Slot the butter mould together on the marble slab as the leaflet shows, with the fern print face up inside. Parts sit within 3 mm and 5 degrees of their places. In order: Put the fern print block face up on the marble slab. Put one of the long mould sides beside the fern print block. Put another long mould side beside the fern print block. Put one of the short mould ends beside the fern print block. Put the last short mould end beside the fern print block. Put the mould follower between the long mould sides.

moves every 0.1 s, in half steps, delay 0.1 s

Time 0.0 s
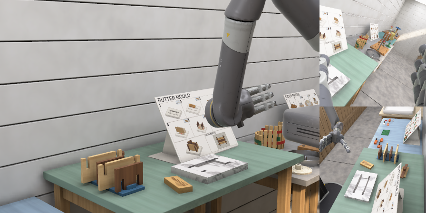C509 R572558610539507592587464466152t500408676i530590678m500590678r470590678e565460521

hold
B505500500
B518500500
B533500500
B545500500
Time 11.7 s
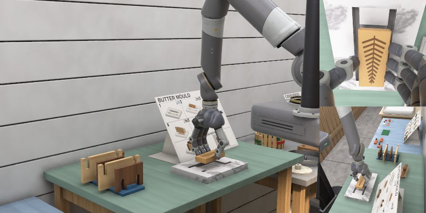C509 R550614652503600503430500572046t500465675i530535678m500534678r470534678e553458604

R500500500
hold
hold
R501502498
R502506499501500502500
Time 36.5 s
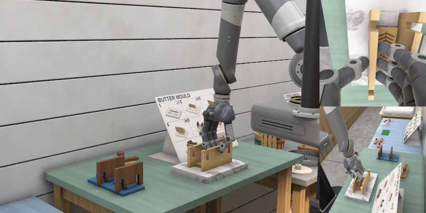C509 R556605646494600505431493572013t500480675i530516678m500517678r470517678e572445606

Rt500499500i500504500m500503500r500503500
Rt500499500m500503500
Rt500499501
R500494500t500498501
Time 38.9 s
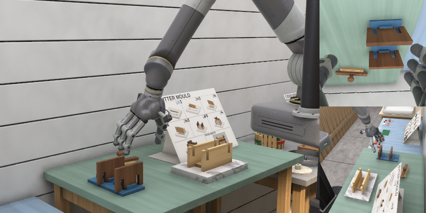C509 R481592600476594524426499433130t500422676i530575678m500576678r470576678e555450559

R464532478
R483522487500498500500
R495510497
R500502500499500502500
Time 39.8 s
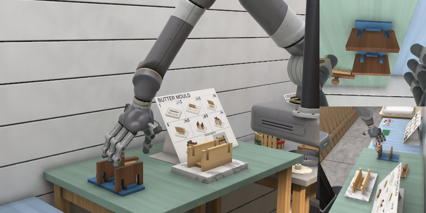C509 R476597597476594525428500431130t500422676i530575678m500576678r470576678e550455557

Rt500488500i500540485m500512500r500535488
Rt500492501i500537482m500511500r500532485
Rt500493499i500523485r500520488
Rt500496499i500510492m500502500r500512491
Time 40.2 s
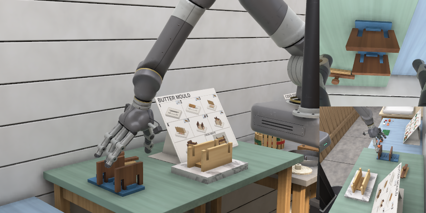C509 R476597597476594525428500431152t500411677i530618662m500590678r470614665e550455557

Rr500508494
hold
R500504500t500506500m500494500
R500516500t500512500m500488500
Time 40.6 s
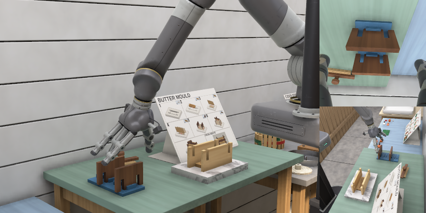C509 R476597597476594525428500431152t500408676i530625657m500590678r470625657e550455557

R499530502
R499544502t500504501m500494502r500499501
R500550500t500496499m500501499r500500499
R501540498t500501499m500499499r500500499
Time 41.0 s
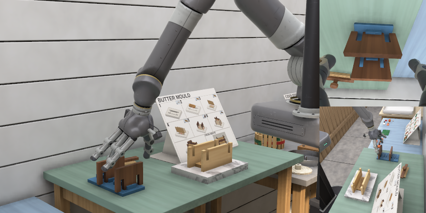C509 R475605597476594525428500431137t500418677i530625657m500579680r470624657e545461557

R500524500t500510502i500498502m500482502r500498502
R502510501t500501500i500499501m500501500r500501500
Rt500500499i500500499m500503499
R500500500
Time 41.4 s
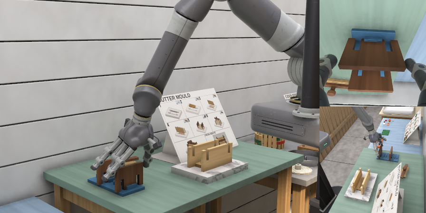C509 R475610597476594525428500431128t500421677i530624658m500573680r470625657e543463557

Ri500502498
Rt500505500m500496500r500501499
Rt500513500i500504496m500489500
Rm500489500
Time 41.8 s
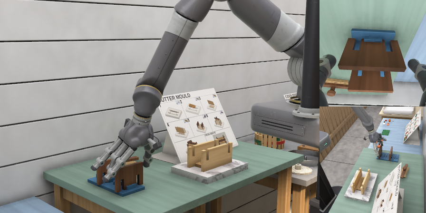C509 R475610597476594525428500431133t500421676i530621660m500577678r470623658e543463557

Rt500509500i500503497m500490500
Rt500505500m500496500
Rt500501502i500504497m500488501r500501499
Rt500514502i500500499m500468499r500498502
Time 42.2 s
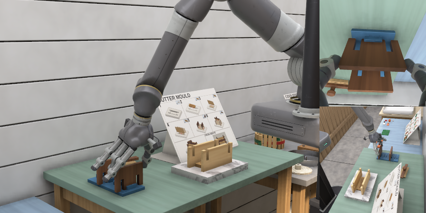C509 R475610597476594525428500431113t500431676i530621661m500567678r470623659e543463557

Rt500528501i500496503m500449494r500494505
Rt500531500i500492506r500491507
Rt500533499i500492506m500454493r500491507
Rt500529500i500492506m500460495r500494504
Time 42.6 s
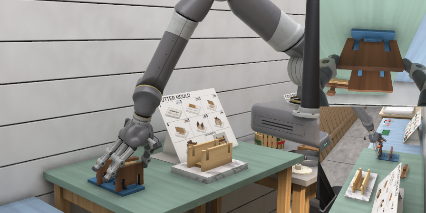C509 R475610597476594525428500431109t500429677i530616664m500562679r470613666e543463557

Rt500525500i500492505m500464496r500497502
Rt500521500i500492505m500468497
R500494500t500527500i500492505m500461496
R500476500t500536498i500492505m500448490
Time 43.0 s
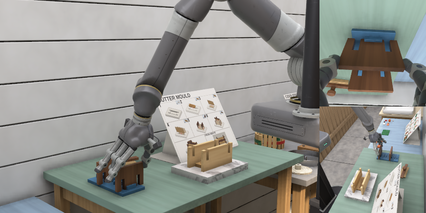C509 R475610597476594525428500431109t500430676i530607670m500563678r470606672e543463557

R502450501499502502500t500537498i500492504m500447490
R509420504495512503500t500538498m500446489
R515400512490524506500i500496502m500445489r500502499e562438508
R529400522482536512500t500537498i500497501
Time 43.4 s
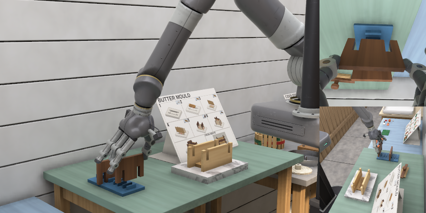C509 R476596597475594524424497435109t500431676i530598675m500563678r470606672e553452558

R542412530477544519500
R557426542474548520500
R568440549473550518500
R575454555474552512500
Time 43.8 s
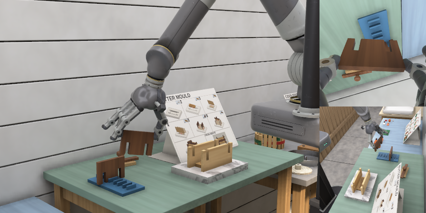C509 R487578604469594517409476466109t500431676i530595676m500563678r470608671e571438569

R578466558476552504500
R580480558481554495500
R580490558488556484500
R575498555494554476500
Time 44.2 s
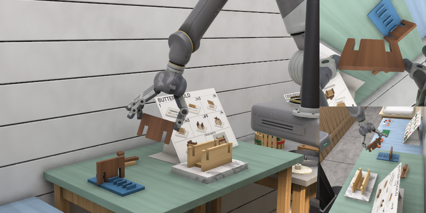C509 R505572617474596513404472509109t500431676i530595676m500563678r470608670e582434573

R569504551501552471500e465516466
R565510550507550467500
R562516547511548466500
R562522549514548469500
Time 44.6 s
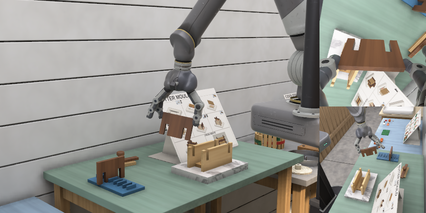C509 R521573628500598519412492546109t500431676i530595676m500563678r470608670e572438566

R560526549515544473500
R561534545513532481500
R552538538509520490500
R533536525505510495500
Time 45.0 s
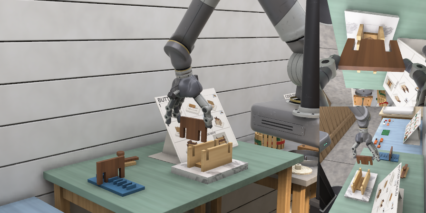C509 R534580637523594524428500570109t500431676i530595676m500563678r470608670e559446563

R514528510
R504514501
hold
R502500501
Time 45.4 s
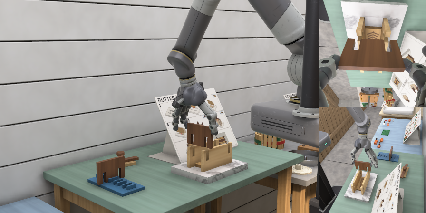C509 R537584640525594524430500572109t500431676i530595676m500563678r470608670e556449564

hold
R498500499
R498498501
R499502504
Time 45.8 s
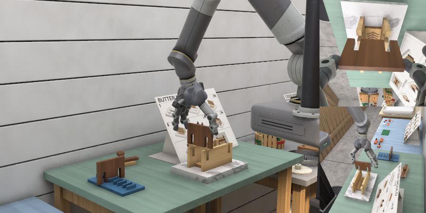C509 R537584640525594525430500571109t500431676i530595676m500563678r470608670e556449564

R499510502
R500520500e484514498
R500526500
R500530500
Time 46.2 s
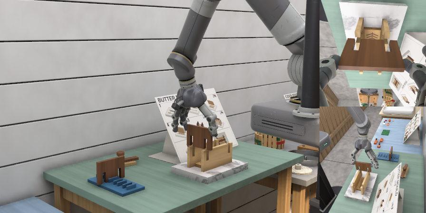C509 R537588640525594524430500572109t500431676i530595676m500563678r470608670e553451564

R500534500
R500536500
R500530500
R500526500499500502500
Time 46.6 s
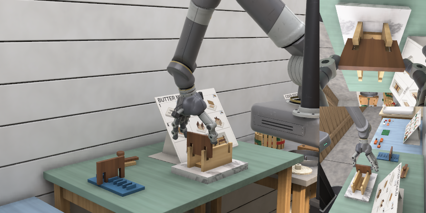C509 R537594640525594525430500571109t500431676i530595676m500563678r470608670e549455566

R500526500497500503500
R501530498497500503500
R500530500497500503500
R500526500499500502500
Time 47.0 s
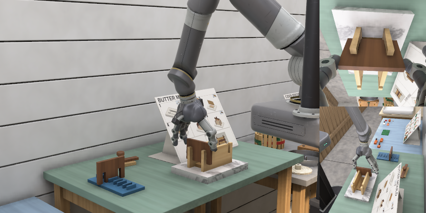C509 R537602640524594523430500572109t500431676i530595676m500563678r470608670e545458570

R500524500502500499500
R500520500503500497500
R500510500
hold
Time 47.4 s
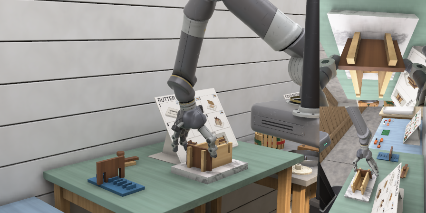C509 R537606640525594524430500572109t500431676i530595676m500563678r470608670e542462570

hold
hold
Rt500524500m500463496
Rt500506501m500491501
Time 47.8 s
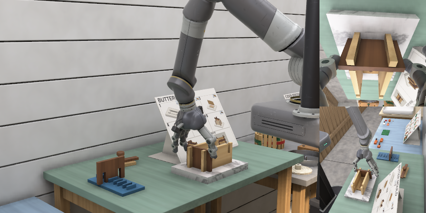C509 R537606640525594524430500572109t500431676i530595676m500563678r470608670e542462570

Rt500499500m500501500
Rt500498500m500502500
Rt500497500m500503500
Rt500497500
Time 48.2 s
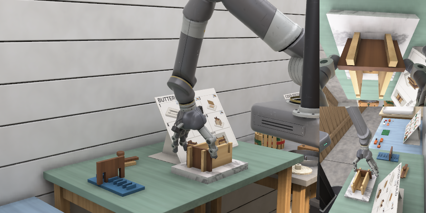C509 R537606640525594524430500572113t500429676i530595676m500566678r470608670e542462570

R500494500t500497500
R500476500t500499500i500510495m500504500r500506496
R498452499t500497500i500519489m500508500r500508494
R493424496498494501500t500497500i500520488r500512491
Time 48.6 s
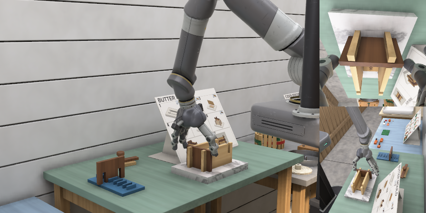C509 R537601640524594524430500572122t500425676i530604672m500571679r470612668e546458568

R481406493497486505500i500518488r500511491
R462410488493472513500i500512491r500509493e580434496
R443424481489460518500i500508494
R431440478488454524500r500503497
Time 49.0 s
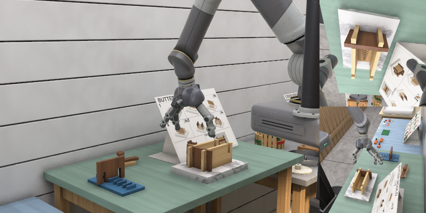C509 R529582637511597523417496556129t500423676i530622659m500575679r470622659e563444568

R424454476490450530500i500502498r500502498
R420466473494450531500t500499500
R412474471498448531500i500501499
R403484468504446526500i500504496
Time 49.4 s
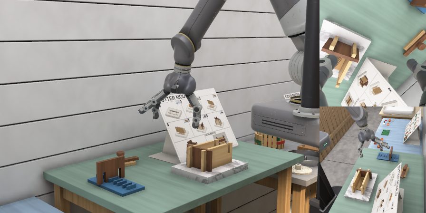C509 R510574631482597517405478522129t500422676i530621660m500575679r470624657e576436576

R397494467510444519500
R392504463516444510500
R388514461520446501500
R388526461523448490500
